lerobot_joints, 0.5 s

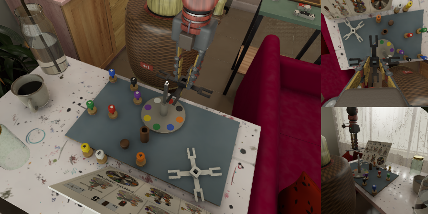R joints -33 -1 25 121 1 33 34, 365 221 257, 1 1 -100, -3 -100 -1, 30. Torso joints 262. Camera 783 330 680, -55 -23 -80, -45 89 5
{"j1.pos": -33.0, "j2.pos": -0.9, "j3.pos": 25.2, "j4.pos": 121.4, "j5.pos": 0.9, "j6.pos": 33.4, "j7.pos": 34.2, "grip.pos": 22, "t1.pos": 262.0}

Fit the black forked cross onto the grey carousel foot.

{"j1.pos": -26.6, "j2.pos": -3.5, "j3.pos": 27.4, "j4.pos": 126.0, "j5.pos": 0.3, "j6.pos": 29.5, "j7.pos": 22.6, "grip.pos": 15, "t1.pos": 262.0}
